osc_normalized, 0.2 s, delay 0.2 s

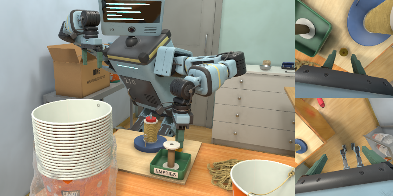R 431 29 294, 0 0 -100, 0 -100 0, 110. L 399 541 50, 1 0 -100, -69 -72 0, 46. Base. Camera 1157 1096 485, -69 -67 -27, -70 72 2

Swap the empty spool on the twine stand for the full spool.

[0.000, 0.000, 0.000, 0.000, 0.000, 0.000, -1.00, -0.002, -0.003, -0.063, 0.000, 0.000, 0.000, 0.16, 0.000, 0.000, 0.000]
